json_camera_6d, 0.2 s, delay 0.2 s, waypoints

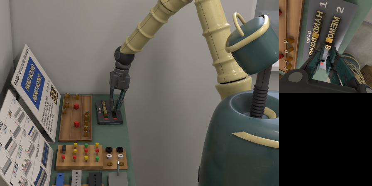R -108 57 2051, -19 95 26, 96 13 23, 16. Base. Camera 997, 5 -90 -43
{"arm": {"position": [-0.108, 0.057, 2.051], "rotation": [-0.184, -0.298, 0.937, 0.965, 0.128, 0.230], "gripper": 0.016}, "base": [0.000, 0.000, 0.000]}

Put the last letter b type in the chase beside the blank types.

{"arm": {"position": [-0.114, 0.061, 2.055], "rotation": [-0.161, -0.295, 0.942, 0.986, -0.009, 0.165], "gripper": 0.000}, "base": [0.000, 0.000, 0.000]}
